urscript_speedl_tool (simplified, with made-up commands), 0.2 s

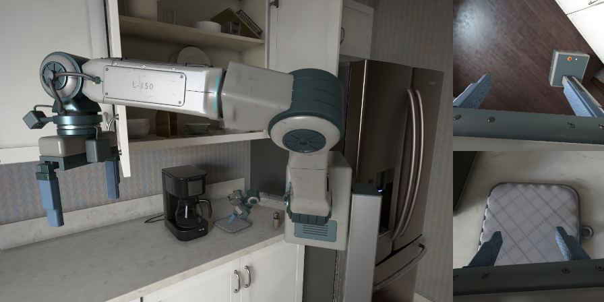R 48 661 1427, -46 79 40, 66 0 75, 80. L -240 163 415, 0 100 0, 30 0 95, 110. Camera 712, 0 17 98, 100 1 0

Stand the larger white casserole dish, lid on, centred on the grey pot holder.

right: speedl(in_tool([-0.029, -0.002, 0.043, 0.00, 0.00, 0.00]), a=5)
right: rq_move(70)
left: speedl(in_tool([0.000, 0.000, 0.000, 0.00, 0.00, 0.00]), a=5)
left: rq_move(0)
